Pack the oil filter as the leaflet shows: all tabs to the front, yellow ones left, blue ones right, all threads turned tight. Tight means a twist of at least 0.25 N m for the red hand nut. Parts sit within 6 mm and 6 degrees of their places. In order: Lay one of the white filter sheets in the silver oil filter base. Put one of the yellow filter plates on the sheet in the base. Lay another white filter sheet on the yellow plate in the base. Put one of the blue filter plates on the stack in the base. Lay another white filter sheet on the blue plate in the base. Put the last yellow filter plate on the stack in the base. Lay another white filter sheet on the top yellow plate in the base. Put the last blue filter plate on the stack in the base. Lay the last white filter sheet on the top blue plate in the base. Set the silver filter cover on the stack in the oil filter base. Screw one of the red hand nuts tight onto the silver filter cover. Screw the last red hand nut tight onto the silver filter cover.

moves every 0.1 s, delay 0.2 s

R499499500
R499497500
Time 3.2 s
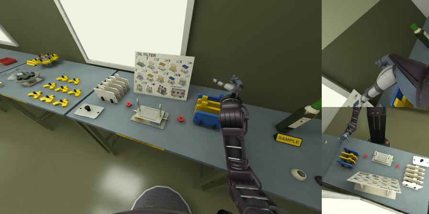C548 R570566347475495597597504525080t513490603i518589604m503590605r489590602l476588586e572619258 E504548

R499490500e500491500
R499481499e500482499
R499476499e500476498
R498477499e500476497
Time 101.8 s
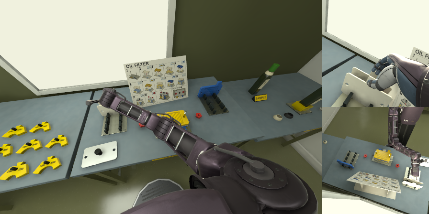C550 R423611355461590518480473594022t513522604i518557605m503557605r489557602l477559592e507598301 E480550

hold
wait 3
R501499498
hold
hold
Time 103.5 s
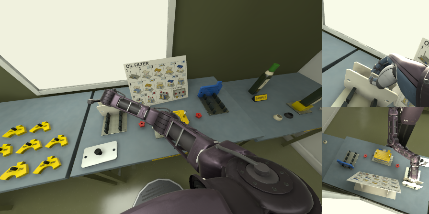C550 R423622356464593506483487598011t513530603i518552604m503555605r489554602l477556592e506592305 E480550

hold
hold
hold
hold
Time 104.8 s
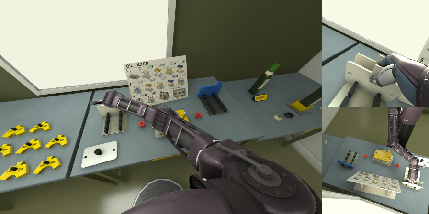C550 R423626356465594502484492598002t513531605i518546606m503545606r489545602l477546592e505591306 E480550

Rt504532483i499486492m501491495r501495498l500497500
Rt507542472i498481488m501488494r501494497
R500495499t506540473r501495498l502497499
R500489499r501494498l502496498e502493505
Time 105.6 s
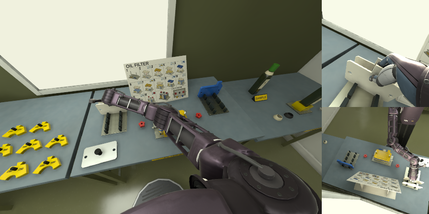C550 R424620356465593502483491598000t513533604i518543604m503543605r489543603l476543592e508588308 E480550

R530484492509493508500r501495498l500499500
R538491490513492510500t504537475i498478488r500498499
R544495487516492509500
R545495485517493509500
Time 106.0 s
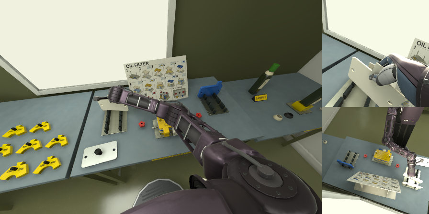C550 R433613354455589510477478595000t515535604i518546605m503542605r490540601l477541591e524593311 E480550

R545494484519494507500
R545494483520496506500t502536476i498476487r500498499l500499500
R545495483521498506500
R545495482521499505500
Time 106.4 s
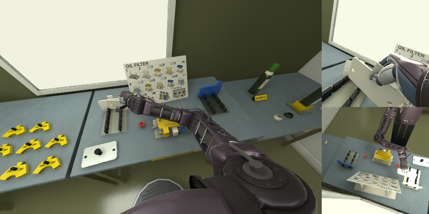C550 R451611349445579527473453584000t515535604i517546605m503542605r490540601l477541591e547601306 E480550

R544495482521499504500
R543495482521500504500
R542496483521501503500
R542496483522502503500
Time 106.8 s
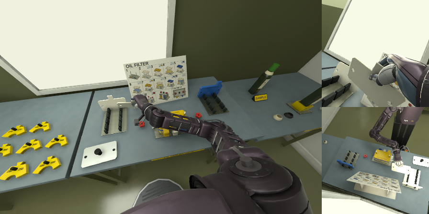C550 R468608343440565547476430567000t515535604i518546605m503542605r489540601l477540591e565606295 E480550

R541496483522503503500e535505459
R540498483521503502500e532503459
R540499483521504502500t501536476e530500460
R540500483522504502500e528496464
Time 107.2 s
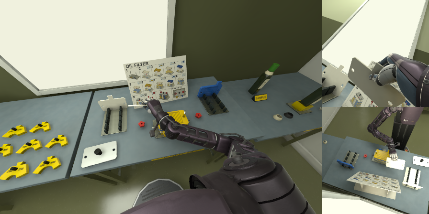C550 R484606337440547565480413546000t515535604i518546605m503542605r489540601l477540591e580608279 E480550

R539500483522504502500
R538502484522504501500
R538504484521504501500
R538506484521503501500
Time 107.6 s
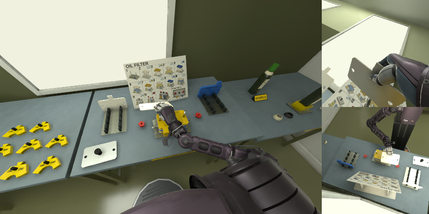C550 R500605331443526578484403520000t515535604i518546605m503542605r489540601l477540591e590605268 E480550

R536509484521503501500
R532513485519502500500t500535476i498476486
R524513488515502499500
R516511493510501499500
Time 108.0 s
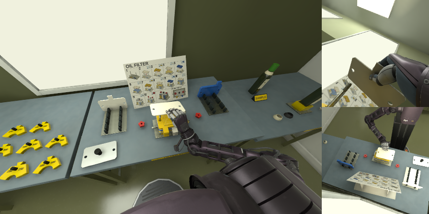C550 R514607325445503584485401494000t515535604i518546605m503542605r489540601l477540591e596599265 E480550

R508507497
R503504499502501500500
hold
hold
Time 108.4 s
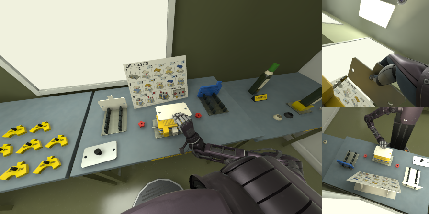C550 R518609323446496584483403485000t514535604i517546605m503543605r489540601l477540591e597598265 E480550

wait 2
Rt499535476m501488492
R498500502
hold
R498500501
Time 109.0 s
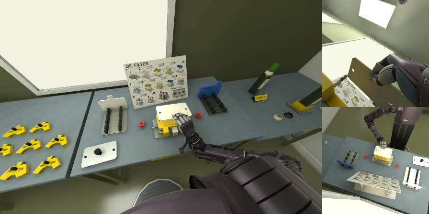C550 R518610323447496584483403485000t514535604i517546605m504543604r489540601l477540591e596599265 E480550

Rm499488493
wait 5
R499502500499500499500
R499505500498501498500
R500509500498501498500
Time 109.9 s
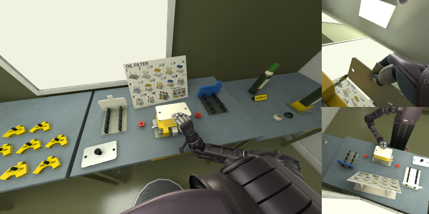C550 R518610323447496584483403485000t514535604i517546605m505543605r489540601l477540591e596599265 E480550

R500511500498501498500
R499511500
R499510500t498535477
R498509501
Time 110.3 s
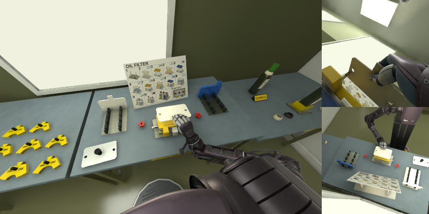C550 R518614323447500585481403488000t514535604i517546605m505543605r489540601l477540591e596600264 E480550

R499508501
hold
R499502500
hold
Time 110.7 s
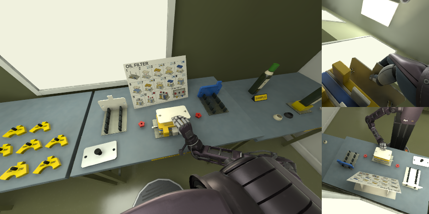C550 R518617324447500585481403488000t514535604i517546605m505543605r489540601l477540591e594601264 E480550

R499500500
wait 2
R499505500497500499500
R499511500494500499500
R499514499493500499500
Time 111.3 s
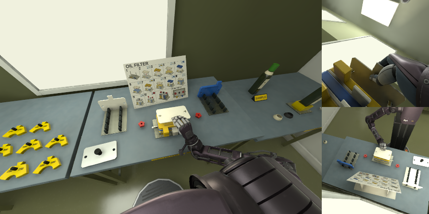C550 R518617324447501585480403489000t514535604i517546605m505543605r489540601l477540591e594601264 E480550

R499513499493501499500m499487492
R499508500
hold
hold
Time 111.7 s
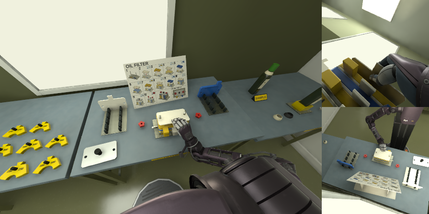C550 R518622324448509585479402497000t514535604i517546605m504543605r489540601l477540591e594602263 E480550

hold
R499500499t497519491i499487494m500493496r500499500
Rt501500500i500499500m500499500r500499500
Rt500498500i500502500m500502500r500502500l500502500
Rt500496500i501504500m500504500r500505500l499504500
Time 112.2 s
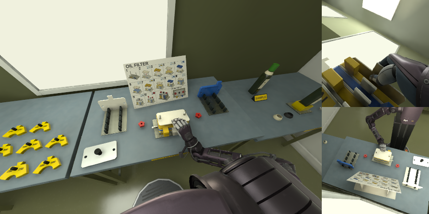C550 R518623323448509585479402497000t514533604i516546605m504543605r489540602l477540591e594602263 E480550

Rt499493499i501508499m500510500r500511500l499512500
Rt498492500i501509500m500510500l499513501
Ri501505500m500507500r500509500l500509500
Rt498493501i500501500l500506500
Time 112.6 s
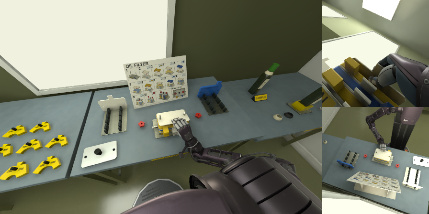C550 R518622323448509585479402497010t514529603i517553605m504551605r489549602l476549592e594602263 E480550

Rt498493501
hold
R500502499t498492501l500501500
R500503498t498491502
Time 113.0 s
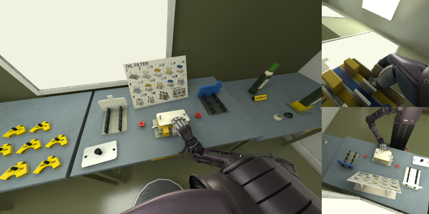C550 R518622323448509585479402497013t513528603i518554605m504554605r489553602l476555592e594602263 E480550

R501505493
R501507488t499492502
R503508481
R504507476t501492501
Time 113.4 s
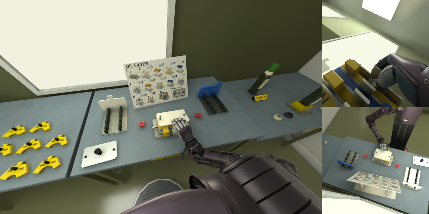C550 R519623321448509585479402497015t511526604i518554605m504554605r489554602l477555592e594602262 E480550

R507501478499503498500t501491501e508494485
R510491486497506497500t501496501e512489482
R513477502496510495500t501502500e516482486
R515466518494513493500t501506499
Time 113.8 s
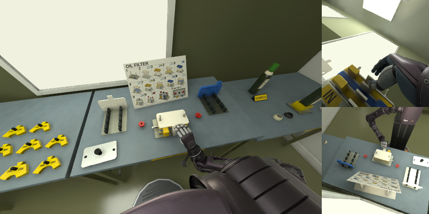C550 R522624313452511587477403500023t512519605i518554605m504554605r489554602l477555592e597600256 E480550

R517461530493516491500
R518461536492517491500
R519464539491516491500t500502500
R520467541489516491500
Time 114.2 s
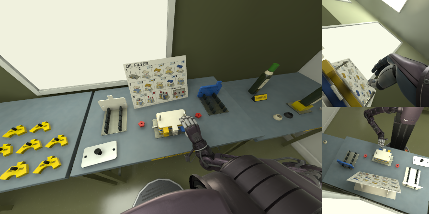C550 R529610323471523593469406514017t513524604i518554605m504554605r489554602l477555592e604589257 E480550

R520471542488515491500
R521475543488515491500e506461531
R523480545487514491500
R525484547486514491500
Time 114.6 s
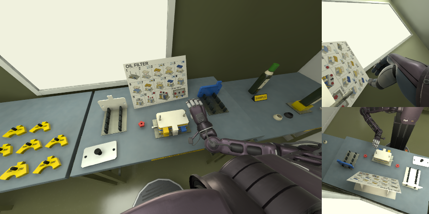C550 R538599339493540591463414535016t513525605i518554605m504554605r489554602l477555592e608575266 E480550

R527489548485513492500
R529493549484513492500
R530497549483512493500
R531501550482512494500
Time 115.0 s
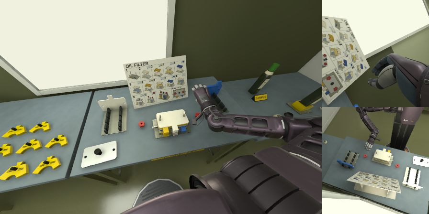C550 R549596356512557581461428557016t513525605i518554605m504554605r489554602l477555592e608562276 E480550

R533506550482510495500
R533511550481509497500
R534514549481508498500
R535517548480507500500
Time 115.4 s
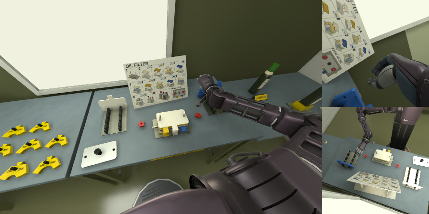C550 R562598374527573562465447577016t513525605i518554605m504554605r489554602l477555592e604569280 E480550

R537519545480506501500
R539520541481506503500
R540519535483505505500
R539517529485504507500
